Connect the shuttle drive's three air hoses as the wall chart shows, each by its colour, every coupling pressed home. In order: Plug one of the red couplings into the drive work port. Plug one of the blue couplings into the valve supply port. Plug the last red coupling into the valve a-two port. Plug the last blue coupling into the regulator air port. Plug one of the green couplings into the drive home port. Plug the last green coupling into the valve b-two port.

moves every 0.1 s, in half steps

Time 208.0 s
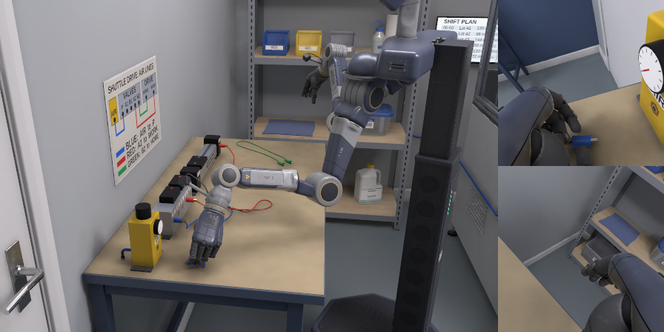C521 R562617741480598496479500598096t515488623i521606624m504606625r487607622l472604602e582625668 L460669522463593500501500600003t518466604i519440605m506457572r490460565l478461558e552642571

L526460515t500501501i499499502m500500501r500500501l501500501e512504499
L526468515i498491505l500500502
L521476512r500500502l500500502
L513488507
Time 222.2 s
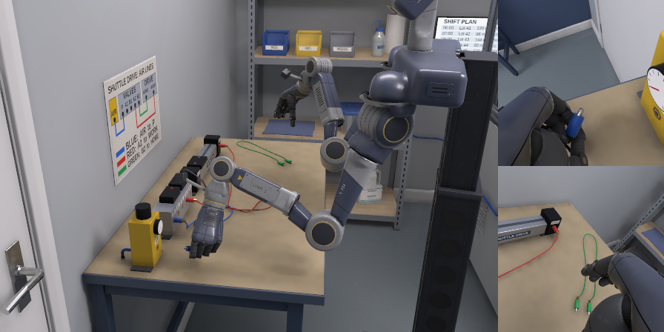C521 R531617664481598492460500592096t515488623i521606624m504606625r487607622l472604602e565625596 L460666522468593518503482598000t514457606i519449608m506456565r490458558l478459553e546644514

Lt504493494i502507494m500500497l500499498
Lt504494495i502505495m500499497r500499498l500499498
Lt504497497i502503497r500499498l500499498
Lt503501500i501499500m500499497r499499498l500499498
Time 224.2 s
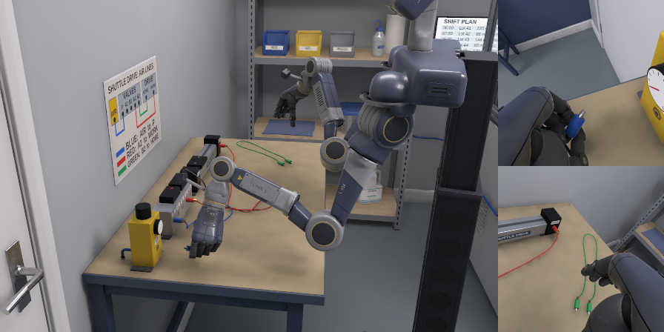C521 R531617664481598492460500592096t515488623i521606624m504606625r487607622l472604602e565625596 L460666522468593518503482598000t514457605i519449607m507455563r490457556l478458551e546644514

Lt508477481i506520481m500499499r499499499l500499499
Lt506483487i505515487m500499497r500499498l500499498
Lt505487490i504512490r500499498
Lt505490492i504509492m500499498r500499498l500499498
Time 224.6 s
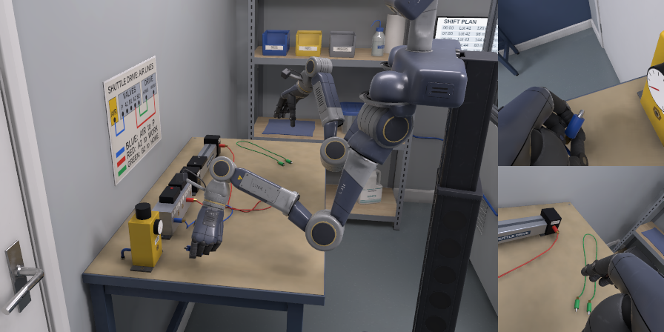C521 R531617664481598492460500592096t515488623i521606624m504606625r487607622l472604602e565625596 L460666522468593518503482598000t514457605i519449607m507454560r490456554l478457549e546644514

Lt504494496i503505496m500499498r499499498l499499499
Lt503499499i502500499m500499498l499499499
L508502503494504503500t502501500i500498501m500501501r500500501l501501502
L515508504490508503500t501498499i497500500m500502505r500501504l502502504
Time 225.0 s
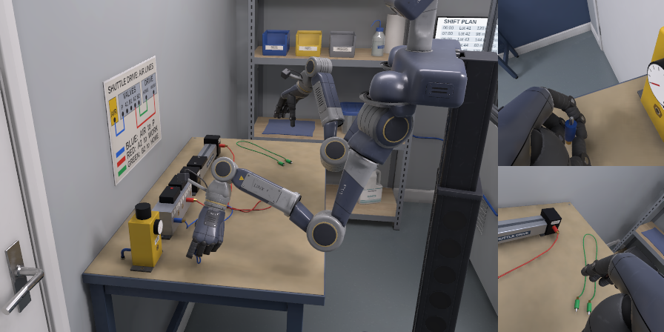C521 R531617664481598492460500592096t515488623i521606624m504606625r487607622l472604602e565625596 L461667523468593516505485599000t516458605i521447608m507454559r490457553l477457549e547644514

L512506503492506503500t503487491i501512491m500502507r500501505l502503505
L506500501t505477483i504522481m500501505
Lt506475480i506524478m500500502r500500501l500500501
Lt507475479i507525477m500499501r500500499l500499499
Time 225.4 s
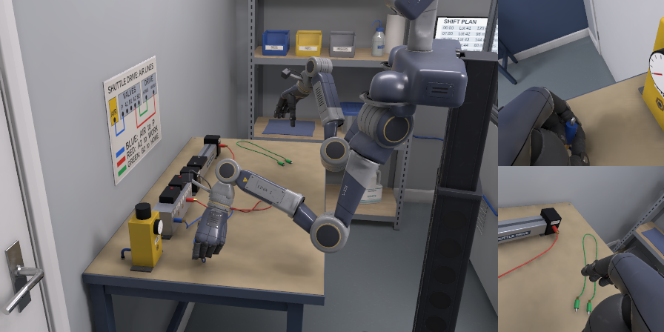C521 R531617664481598492460500592096t515488623i521606624m504606625r487607622l472604602e565625596 L462668523467593515507487599000t516457605i519449607m507456562r490458558l478459553e549645514

hold
L500502502496502502500t507475478r500499498l500500499
L498508502490506503500t507474478
L496512502488510503500
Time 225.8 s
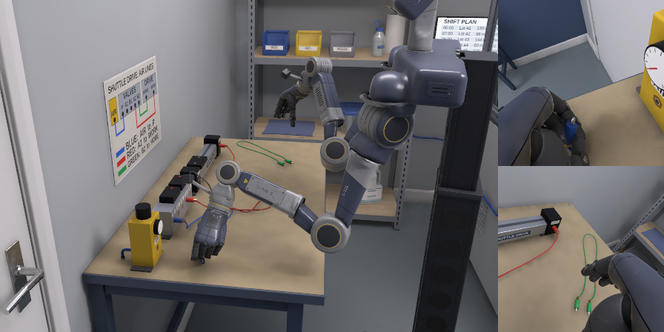C521 R531617664481598492460500592096t515488623i521606624m504606625r487607622l472604602e565625596 L462669523466593512509491599000t516457606i519449608m507455562r490457556l478459551e550646515

L496514502488510505500i507526476
L498512502488508505500
L498508502490506503500
Lt506480485i505520482m500500502r500501501l501500501
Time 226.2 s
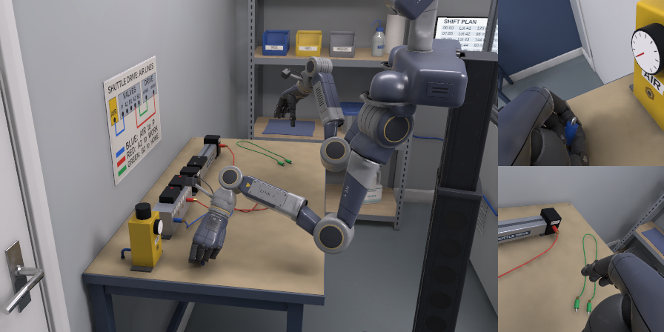C521 R531617664481598492460500592096t515488623i521606624m504606625r487607622l472604602e565625596 L461671523464593506516499599000t516456606i519448608m507455562r490457556l478459551e552646515

L500502502t503497496i501502494m500501503r500502503
L502500502500500502500t501515500i498485499m499502510r500504507l501503505
Lt501519502i498482500m499502511r500502508l501502507
L502500500t500518503i498483499m499501512
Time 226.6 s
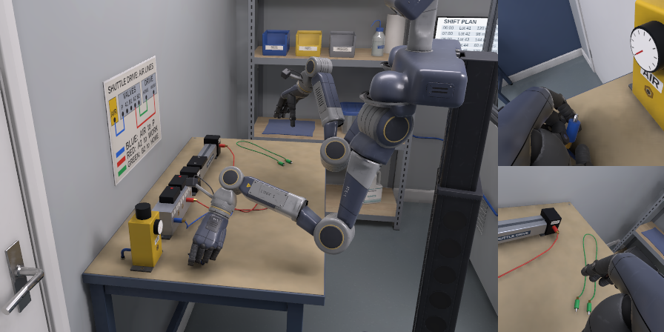C521 R531617664481598492460500592096t515488623i521606624m504606625r487607622l472604602e565625596 L460672523464593506516500599011t517471607i517433608m506457571r490460564l479461557e552647515

Lt500509501i499490498m500499507r500499503
Lt500503499i499497500m500499502l500500501
Li500502501r500500501l500500501
L494498501m500500499
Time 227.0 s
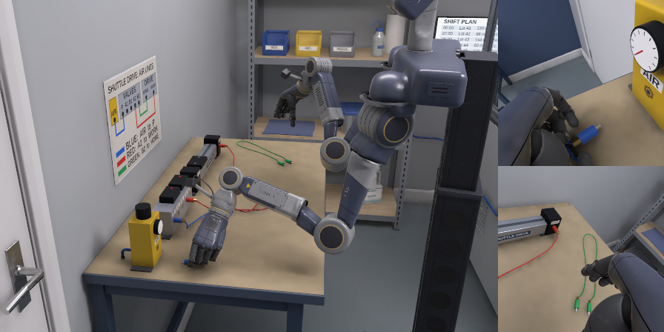C521 R531617664481598492460500592096t515488623i521606624m504606625r487607622l472604602e565625596 L460672523464593506516500599019t517476606i517429608m506456575r490460566l479461559e552647515

L484496504t500498500
L487482505500498500500t500497500
L498464504500494500500t501491497i502509496m500500498r500500498l500500499
L513462509500488500500t500497500i500504500m500500499r500500499l501500500
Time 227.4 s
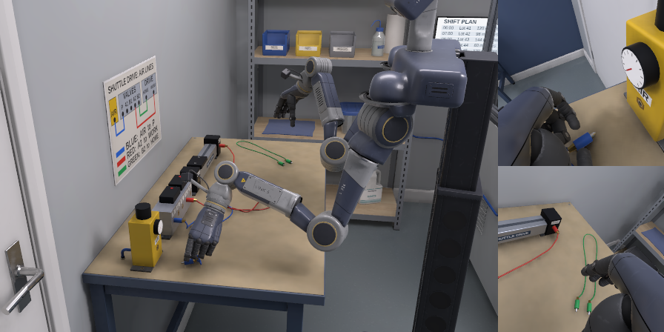C521 R531617664481598492460500592096t515488623i521606624m504606625r487607622l472604602e565625596 L458668524464593505514500599014t517473606i517432607m506456574r490460566l479461559e548645515

L524468514500480500500t501492498i502509497m500500499r500500499l500500499
L523478512500480500500t500504502i500499502m500500501r500500501l500500501
L519484510500484500500t500499499i500504499l500500499
L513490507500490500500t500504502i499496502l500500501
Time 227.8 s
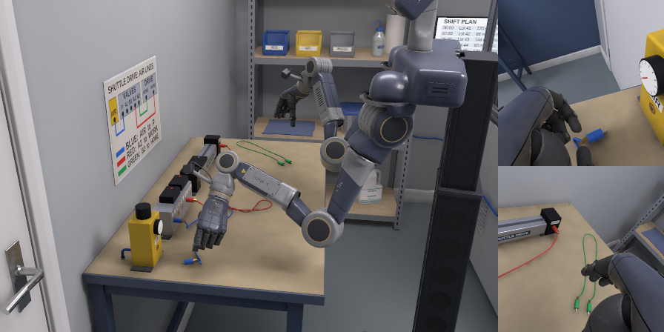C521 R531617664481598492460500592096t515488623i521606624m504606625r487607622l472604602e565625596 L462663526463593500500500600009t517471606i518437607m506456574r490460566l479461559e545644517

Lt500502501
Lt500502501
hold
L502500500t500499500i500501500
L495512490498498500500t500497499i500503499l501500499
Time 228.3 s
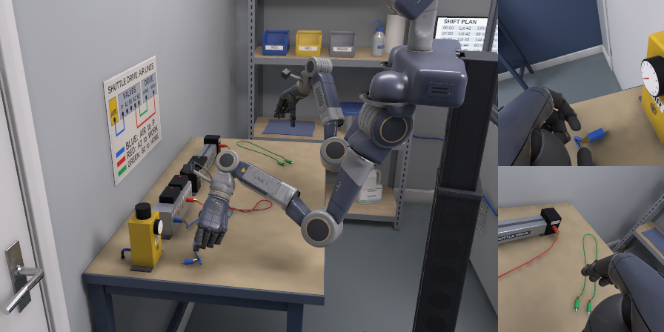C521 R531617664481598492460500592096t515488623i521606624m504606625r487607622l472604602e565625596 L463663526463593500499500600012t517472606i518434608m506456574r490460566l478461560e544644518

L488526479498494500500t500499500i500501500l501500500
L487534477500494500500t500496499i500503499m500500499r500500499l500500499
L492536483500496500500t500501500i500500501m500500501r500500501l500501500
L497534490500496500500t500501500m500500501r500500501l500501500
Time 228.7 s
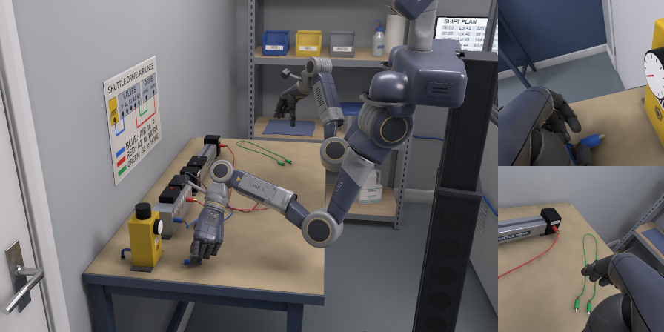C521 R531617664481598492460500592096t515488623i521606624m504606625r487607622l472604602e565625596 L460669522464593498495500600008t518469606i518436607m506456574r490460566l479461559e545644517

L500528496i500499500m500500501l500500501
L502518500l500499500
Lr500500499
hold
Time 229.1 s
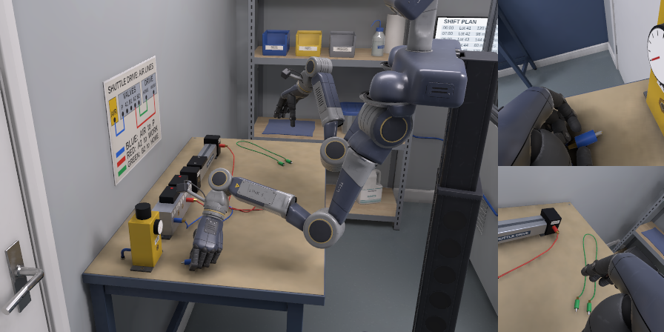C521 R531617664481598492460500592096t515488623i521606624m504606625r487607622l472604602e565625596 L459675521464593498494500600010t517471606i518435608m506456575r490460567l479461560e546644518

L502498502
hold
hold
hold
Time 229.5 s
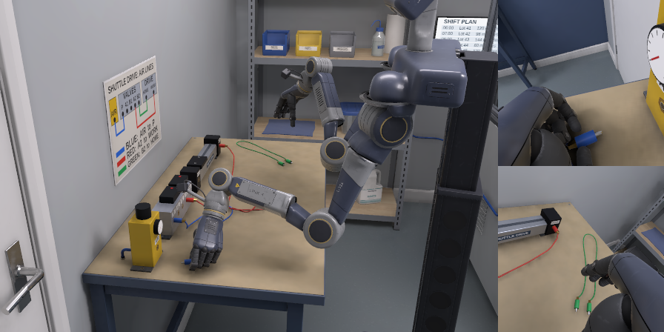C521 R531617664481598492460500592096t515488623i521606624m504606625r487607622l472604602e565625596 L459675522464593498494500600010t517471606i518435608m506456575r490460566l479461559e546644518

hold
L502498502m500500499
L502496504t500496500i500504500
L502496504t500495500i500505500
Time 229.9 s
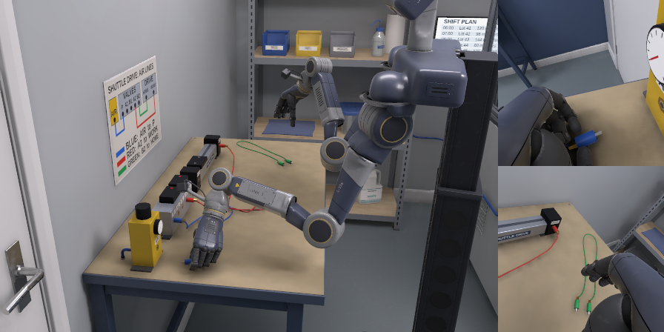C521 R531617664481598492460500592096t515488623i521606624m504606625r487607622l472604602e565625596 L459674522464593498494500600009t517470606i518436608m506456574r490460566l479461559e546644518

Lm500500501
Li501505500m500500501
Lt500501500i501505500
Lt501492496i502510495m500500499r500500499l500500499
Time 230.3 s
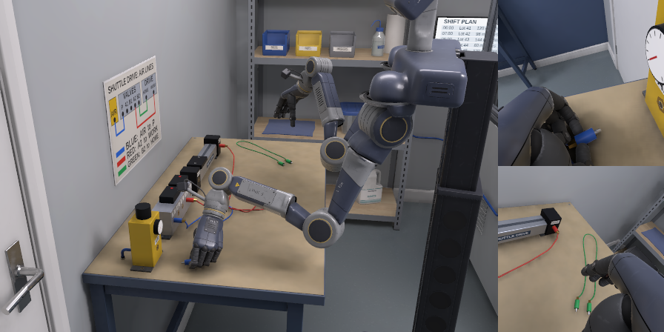C521 R531617664481598492460500592096t515488623i521606624m504606625r487607622l472604602e565625596 L459674522464593498494500600003t517467606i519441608m506457574r490460566l479461559e546644518

Lt503480488i504519487m500500497r500500497l500500497
Lt504472481i506525480l501500497
Lm500500497r500500497
Lt504473481m500500497r500500497l501499498
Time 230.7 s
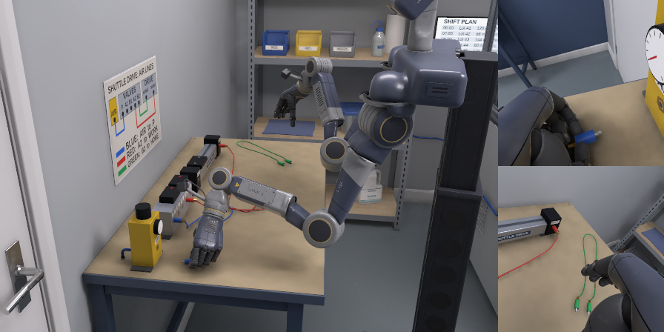C521 R531617664481598492460500592096t515488623i521606624m504606625r487607622l472604602e565625596 L459674522464593498494500600001t517465606i518443608m506457572r490460563l479461557e546644518

Lm500500497l501500498
Lm500500497r500500497l500500498
Lm500500497l500500498
Lt504479486i505521485
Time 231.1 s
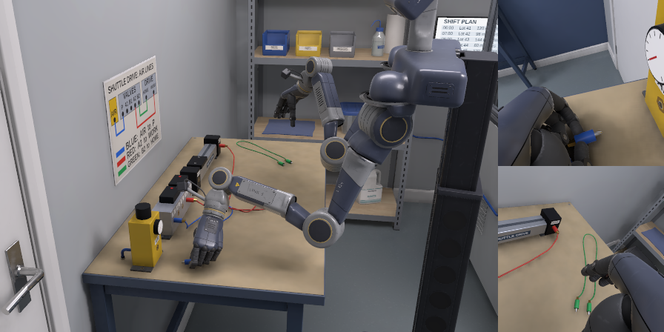C521 R531617664481598492460500592096t515488623i521606624m504606625r487607622l472604602e565625596 L459674522464593498494500600000t517464606i518442608m506456567r490460559l479460554e546644518

Lt501493496i501508496m500500501r500500501l501500500
Lt500501500i500499500m500500502l500500501
Lt500502500i500498500
Lt500503500i500497500l500500501
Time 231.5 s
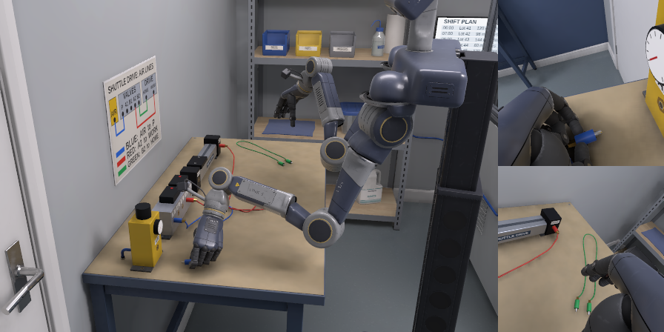C521 R531617664481598492460500592096t515488623i521606624m504606625r487607622l472604602e565625596 L459674522464593498494500600003t517466606i518440609m506457568r490460560l479460554e546644518

Lt500503500
Li500498500
Lm500500501r500500501l501500501
Lt501499500i500499499m500500504r500500502l501501502
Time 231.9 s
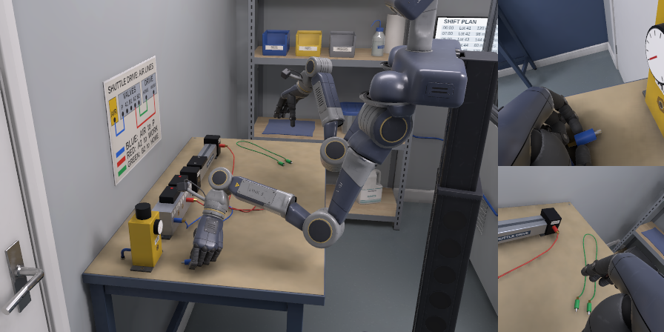C521 R531617664481598492460500592096t515488623i521606624m504606625r487607622l472604602e565625596 L459674522464593498494500600006t517469606i518438609m506456568r490460561l479460555e546644518

L502500502m500500504l500501504
Lt500496500i500505499m500500505r500500505l500501504
L504500502t500495500i500505500m500500503l500500503
Li500505500
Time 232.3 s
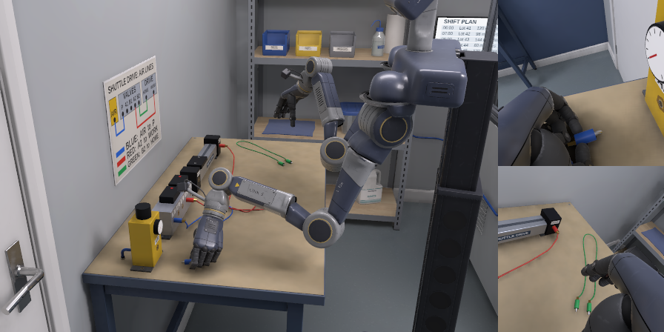C521 R531617664481598492460500592096t515488623i521606624m504606625r487607622l472604602e565625596 L459675522464593498494500600003t517466606i518440608m506457573r491460565l479461559e546644518

Lt501496498i501505497r499499500
Lt502485491i503515490m500500498r500500498l500500498
Lt504475482i506523482m500500497r500500497
Lt504474481i505525481m500500497r500500497l501500497
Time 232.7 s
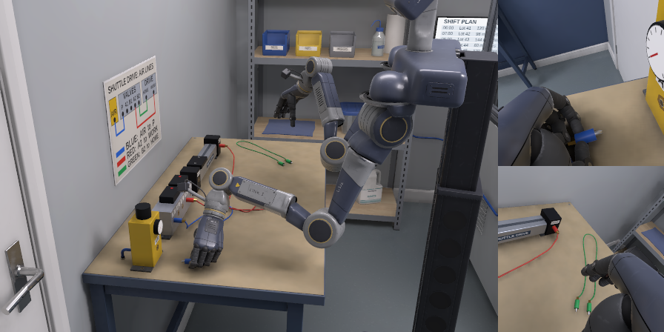C521 R531617664481598492460500592096t515488623i521606624m504606625r487607622l472604602e565625596 L460675522464593498494500600000t517464606i520442607m506457572r490460564l479461558e546644518

Lm500500497r500500497l501499497
Lm500500497r500500497
Lt504475481m500500497r500500497l500500498
Lt504475481m500500497r500500497l500500498
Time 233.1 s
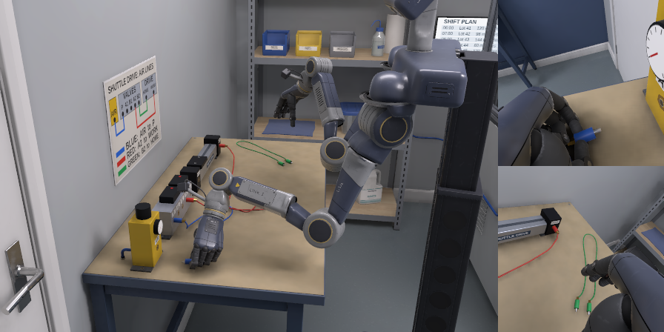C521 R531617664481598492460500592096t515488623i521606624m504606625r487607622l472604602e565625596 L460675522464593498494500600000t518463605i519441607m507457569r490460561l479460555e546644518

hold
L502494500t504474481i506526481m500500497r500499497l500499498
L502474500e489494491
L504456498500504500500
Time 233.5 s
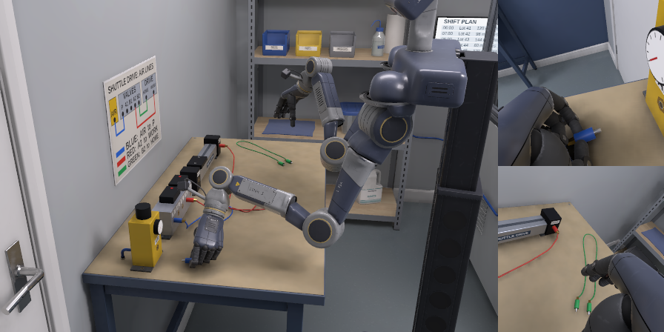C521 R531617664481598492460500592096t515488623i521606624m504606625r487607622l472604602e565625596 L460672522464593498494500600000t517463606i518441607m507457565r491459557l479460553e545644517

L512450495500512500500m500499498r499499499l500499498
L517456494500520500500
L517472494500522500500
L512488495500520500500m500499499r500498499
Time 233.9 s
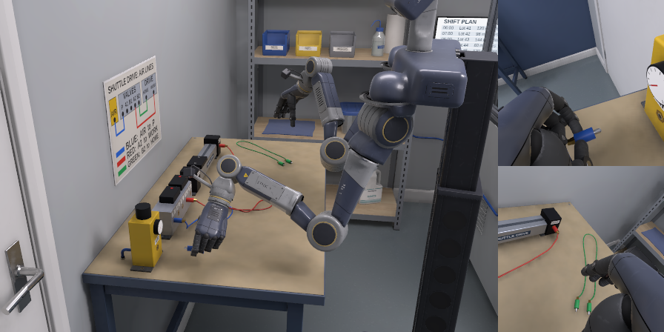C521 R531617664481598492460500592096t515488623i521606624m504606625r487607622l472604602e565625596 L462664521464593502505500600000t517463606i518441608m507456563r490459557l478459551e548645515

L500506498500514498500
L490514501500508498500
L492510501
hold
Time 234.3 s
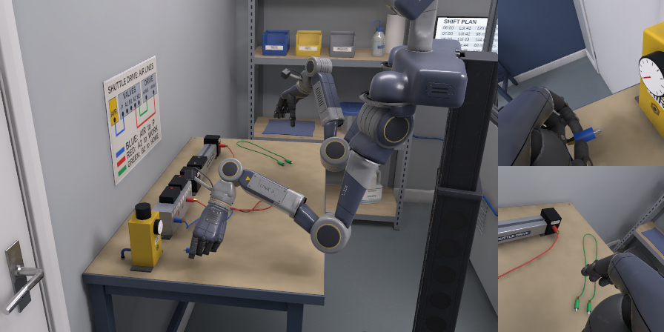C521 R531617664481598492460500592096t515488623i521606624m504606625r487607622l472604602e565625596 L461666521465594505514500599000t517463606i518441608m507455563r490457556l478459551e550646514

L504498502500500502500
hold
hold
L482498504
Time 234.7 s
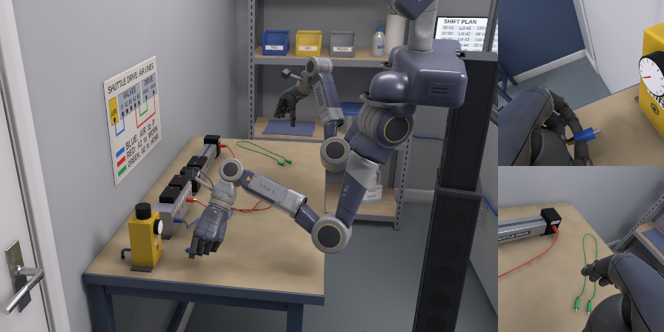C521 R531617664481598492460500592096t515488623i521606624m504606625r487607622l472604602e565625596 L461665521464593505514500599000t517463606i518441608m507455563r490457556l478459551e550646514

L465498508500498500500
L457498511
L455498511
L461496508
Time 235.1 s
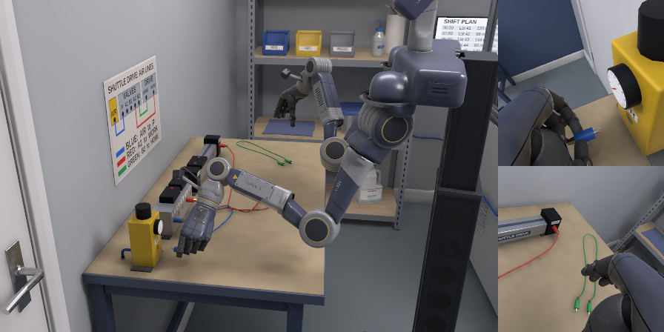C521 R531617664481598492460500592096t515488623i521606624m504606625r487607622l472604602e565625596 L452666523465593505513500599000t517463606i518441608m507455563r490457556l478459551e541642515

L468496505500498500500
L476496505
L483496506
L485498506500498502500
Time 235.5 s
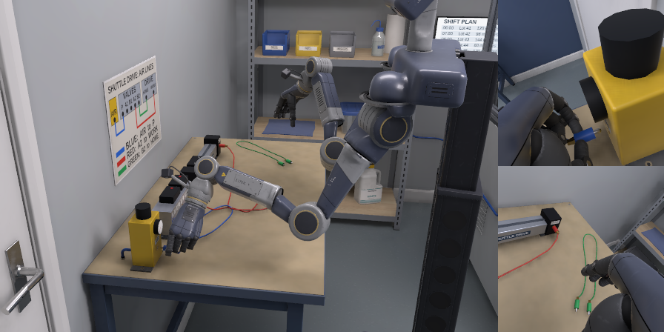C521 R531617664481598492460500592096t515488623i521606624m504606625r487607622l472604602e565625596 L445665524465594505513500599000t517463606i518441608m507455563r490457556l478459551e536638517

L486498503500494502500
L488498503500492500500
L487496505500492500500
L485498506500490500500
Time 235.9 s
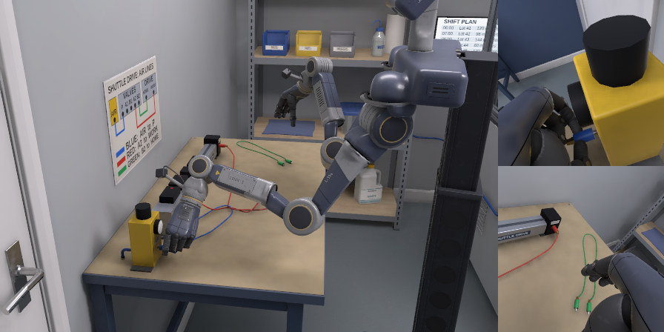C521 R531617664481598492460500592096t515488623i521606624m504606625r487607622l472604602e565625596 L443665525465594502507500600000t516462606i518441608m507455563r490457556l478459551e532636518

L483498508500492502500
L481496508500494502500
L479494508500494502500
L479494506
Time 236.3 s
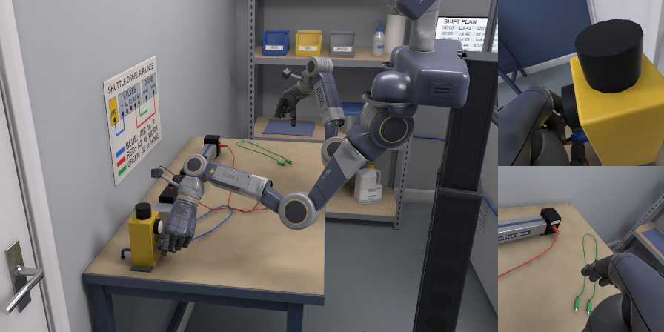C521 R531617664481598492460500591096t515488623i521606624m504606625r487607622l472604602e565625596 L441665525464593500500500600000t514462605i518441608m507455563r490457556l478459551e529633521

L481498506500500500500
L488498505500506500500e493492495
L494498505500510502500
L500498502500512502500
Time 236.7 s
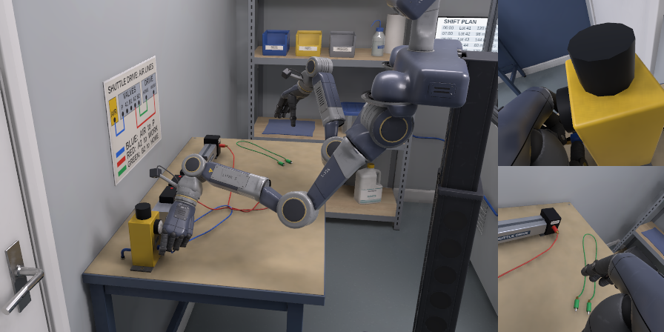C521 R531617664481598492460500592096t515488623i521606624m504606625r487607622l472604602e565625596 L441665525464593501501500600000t513462605i518441608m507455563r490457556l478459551e529633520

L502498502500512500500
L502498502
hold
L500498504
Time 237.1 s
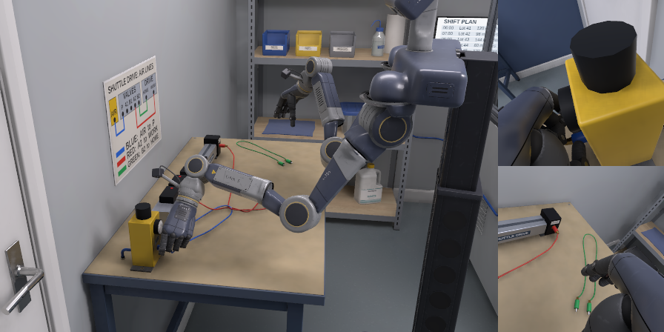C521 R531617664481598492460500592096t515488623i521606624m504606625r487607622l472604602e565625596 L441665525464593502506500600000t514462605i518441608m507455563r490457556l478459551e530634518

hold
L502498500500500500500
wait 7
Lt506476482i506526482
Lt503487493i503514493
L500498502t500501500i500501500
L500498504500502500500t500501500i500499500
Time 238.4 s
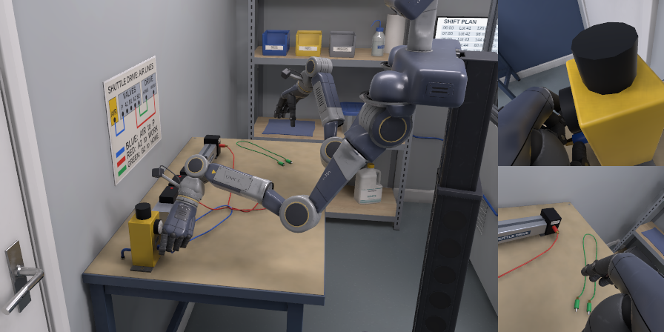C521 R531617664481598492460500592096t515488623i521606624m504606625r487607622l472604602e565625596 L441665525464593502506500600000t514463606i518441608m507455563r490457556l478459551e530634518

Lt501502500i500497500
Lt501503499i500497499
L502500502t501506501i499496499m500501503r500502502l500501502
Lt502505501m500502507r500501504l500501503
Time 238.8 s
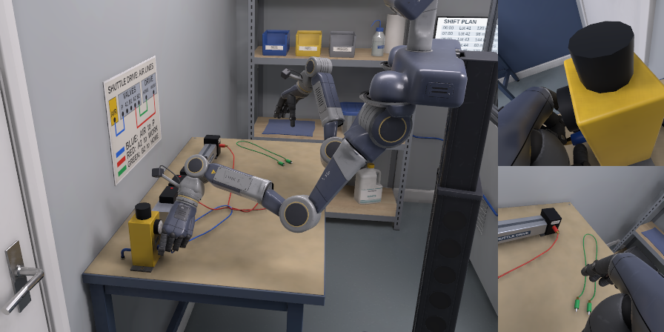C521 R531617664481598492460500592096t515488623i521606624m504606625r487607622l472604602e565625596 L441665525465593503507500600006t515466605i518437608m507455563r490457556l478459551e530634518

Li500498500m500502507r500503505l501502506
Lt502501500i500500501m500500507r500501506l500500504
Li500501500m500500505r500500504l500500502
Li500501500r500499503l500500502
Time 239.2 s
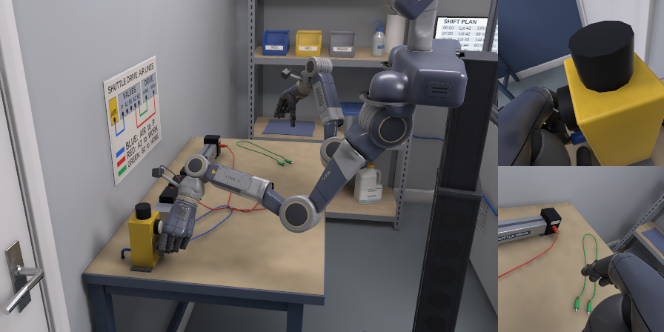C521 R531617664481598492460500592096t515488623i521606624m504606625r487607622l472604602e565625596 L441665525465593503507500600010t517470606i518435608m507457572r490460562l478460556e531634518

Lr500500502
L510486499r500500502
L520468498l501500501
L534454496r500500501l501500501
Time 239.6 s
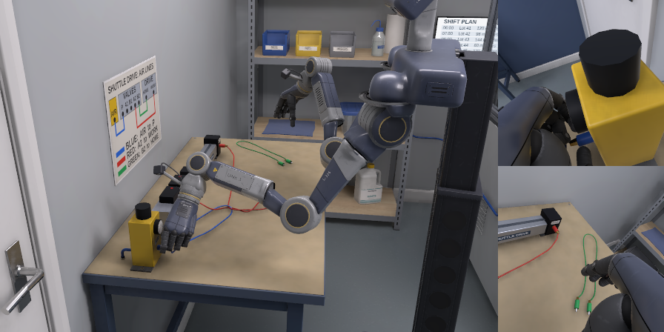C521 R531617664481598492460500592096t515488623i521606624m504606625r487607622l472604602e565625596 L442662525464593503507500600009t517470606i518435608m507457574r490459565l478460558e531635518

L549450493
L559446492l500501501
L563444491
L557446490
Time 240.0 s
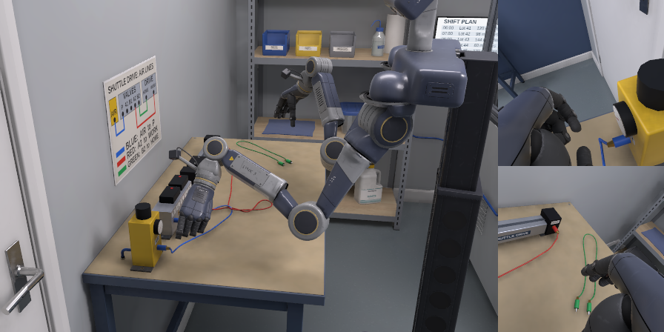C521 R531617664481598492460500592096t515488623i521606624m504606625r487607622l472604602e565625596 L454650523464593503507500600009t517470606i518435608m507457574r490460566l479461559e536638516

L546450493
L534458494
L524466497e499502512
L516478498e503506524
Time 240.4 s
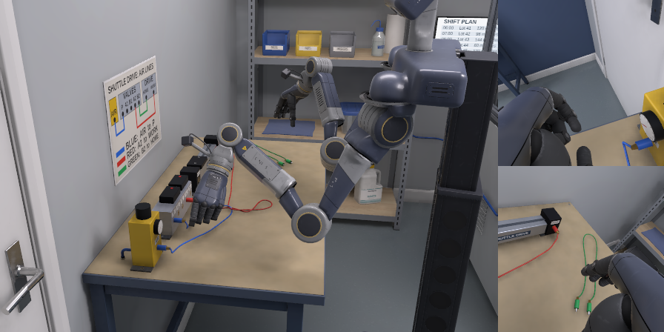C521 R531617664481598492460500592096t515488623i521606624m504606625r487607622l472604602e565625596 L462641522464593503507500600009t517470606i518435608m507457574r490460566l479461559e537639516

hold
hold
hold
B500500501
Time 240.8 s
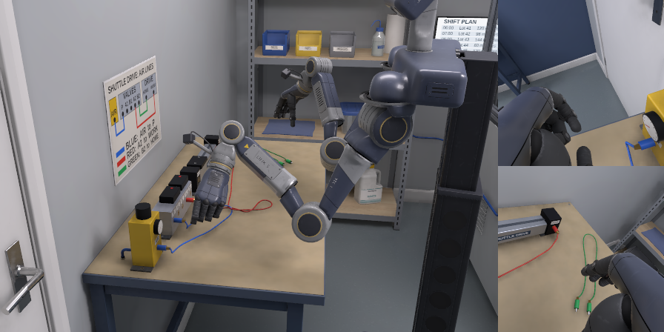C521 R531617664481598492460500592096t515488623i521606624m504606625r487607622l472604602e565625596 L463640521465593503507500600009t517470606i518435608m507457574r490460566l479461559e538640518

B500500509
B500500524
Lm500499501 B500500540
B500500552
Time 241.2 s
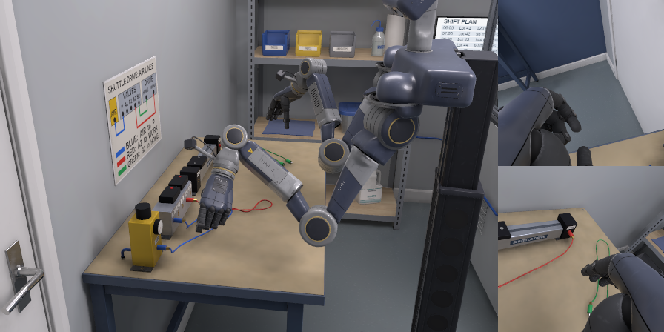C521 R522617656482598490452500587096t515488623i521606624m504606625r487607622l472604602e563625593 L468640508465593499498500600010t517470606i518435608m507457574r490460566l479461559e541640512

B499500561
B499501566
B500501567
B500500564
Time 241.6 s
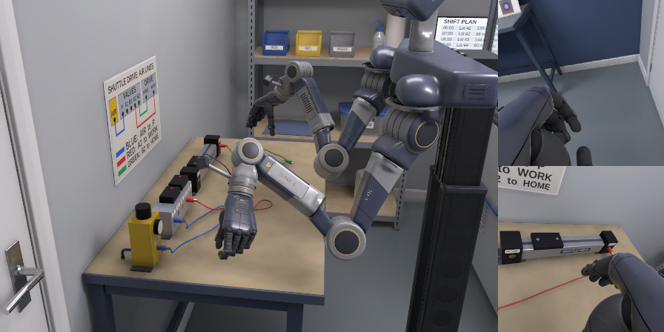C521 R507617634484598487435500576096t515488623i521606624m504606625r487607622l472604602e559625581 L483640478465593492478500597010t517470606i518435608m507456574r490460566l479461559e554640498

B499500556
B500500545
B500500531
B500500515
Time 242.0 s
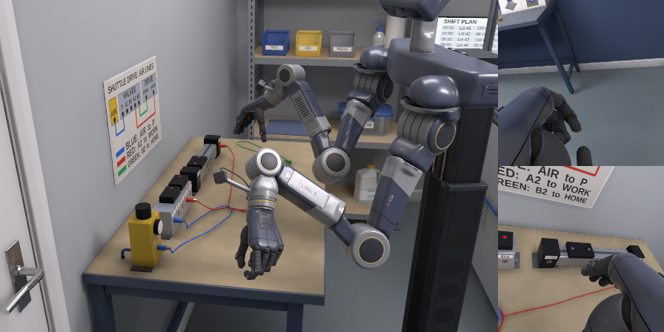C521 R499617621486598485426500568096t515488623i521606624m504606625r487607622l472604602e558625573 L494640463466593488466500594010t517470606i518435608m507456574r490460566l479461559e564640490

hold
hold
hold
hold
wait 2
